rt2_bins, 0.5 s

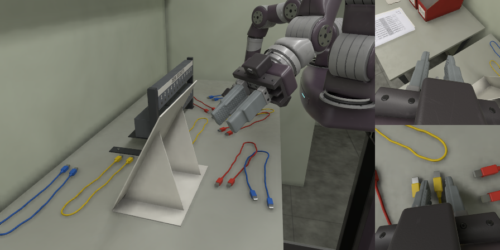R 465 -321 26, 55 43 -72, 61 -79 -1, 27. L 320 525 364, 55 64 -53, 76 -65 -1, 29. Base. Camera 263 987 563, 24 -88 -41, -97 -26 -1

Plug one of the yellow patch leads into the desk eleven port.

0 129 129 121 128 128 128 181 127 128 128 128 128 128 177 128 128 128
